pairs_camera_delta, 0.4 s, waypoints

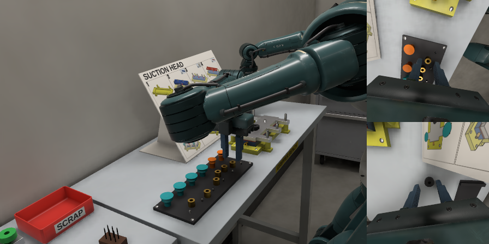R 265 -74 1345, 8 94 34, -94 -4 34, 41. L 136 91 929, 7 93 35, 82 15 -56, 30. Base. Camera 468, -8 -93 -35

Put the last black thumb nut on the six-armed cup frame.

R: position x=-5 y=+4 z=+4 rotation rx=+0.3 ry=-0.3 rz=+0.1 grip=-1 | L: position x=+0 y=+0 z=+0 rotation rx=-0.4 ry=+0.6 rz=-0.3 | base forward=-1 left=-1 turn_left=+0.0
